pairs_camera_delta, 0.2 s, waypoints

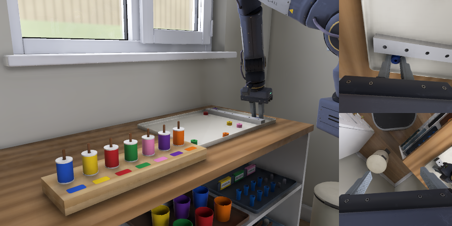R 602 -222 928, 0 97 23, -100 2 -8, 110. L 353 14 1099, 18 90 40, -72 -16 68, 20. Base. Camera 289, 0 -97 -23

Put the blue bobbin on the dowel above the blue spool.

R: position x=-1 y=+0 z=-1 rotation rx=+0.1 ry=+0.0 rz=+0.0 | L: position x=-30 y=-42 z=-41 rotation rx=+0.1 ry=-6.9 rz=-1.5 grip=-4 | base forward=+0 left=+0 turn_left=+0.0
